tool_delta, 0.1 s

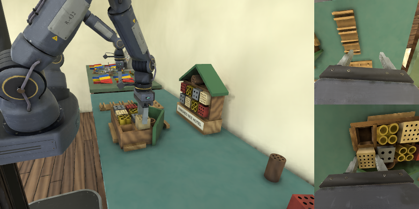R -47 313 666, -1 100 0, -37 0 93, 50. L -231 263 1145, 0 100 0, -19 0 98, 80. Base. Camera 1201, 2 35 94, 100 -4 0

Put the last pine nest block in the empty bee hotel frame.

R500501518500500500490 L500500500 B500500500
